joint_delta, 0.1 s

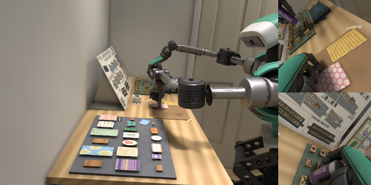R joints 110 46 -87 71 -97 67 -164, 692 -272 111, -9 -1 -100, 98 17 -9, 24, tips 15 26 124, 24 65 125, 7 64 125, -10 43 56, -22 42 51. L joints 97 24 -87 83 89 -53 -9, 581 -50 7, 0 1 -100, -41 91 1, 32, tips 15 -14 109, 16 -79 109, 6 -44 71, -10 -41 63, -21 -39 58. Torso joints 156. Base. Camera 220 1129 440, 36 -89 -28, -92 -39 6

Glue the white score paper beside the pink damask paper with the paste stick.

R500500500500500500500485t501513497i499491498m500496499r500499500l500500500 L498499499498499502499498t500499500i500502500m500500501r500500500l500500501
